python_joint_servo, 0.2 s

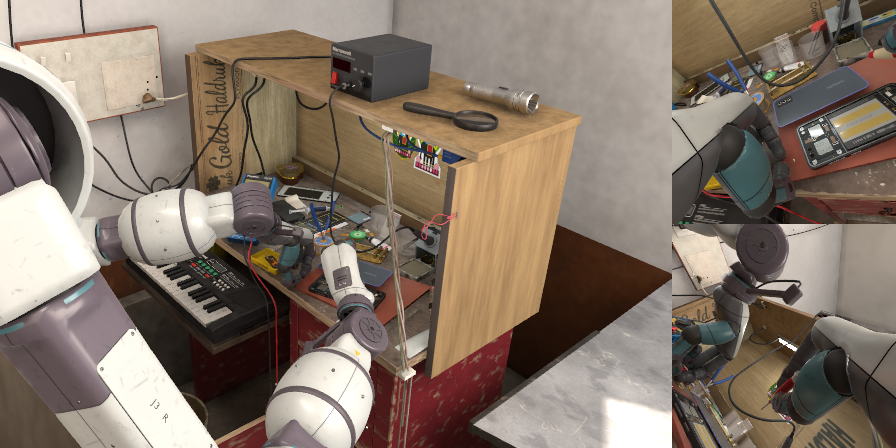R joints 29 25 -32 91 -27 25 32, 715 3 887, 77 54 -35, 1 53 85, 0, tips 21 43 153, 24 70 155, 9 56 79. L joints 34 23 -34 101 0 -80 62, 696 148 772, 4 -8 -100, -91 -41 0, 0, tips 24 -45 134, 27 -71 135, 9 -55 93. Torso joints 527. Base. Camera -74 -853 1592, 58 66 -47, 76 -65 3
right.servo_j([0.503, 0.433, -0.566, 1.583, -0.463, 0.444, 0.560])
right.gripper.move(0.000)
right.move_thumb(0.021, 0.043, 0.153)
right.move_index(0.024, 0.070, 0.155)
right.move_middle(0.009, 0.056, 0.079)
left.servo_j([0.602, 0.403, -0.589, 1.757, 0.002, -1.393, 1.077])
left.gripper.move(0.000)
left.move_thumb(0.024, -0.045, 0.134)
left.move_index(0.027, -0.071, 0.135)
left.move_middle(0.009, -0.055, 0.093)
torso.move(0.527)
base.move(0.000, 0.000, 0.000)

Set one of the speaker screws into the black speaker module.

right.servo_j([0.572, 0.412, -0.598, 1.520, -0.489, 0.507, 0.535])
right.move_thumb(0.023, 0.052, 0.150)
right.move_index(0.026, 0.061, 0.152)
left.servo_j([0.601, 0.404, -0.588, 1.758, 0.003, -1.392, 1.077])
left.move_middle(0.009, -0.054, 0.093)
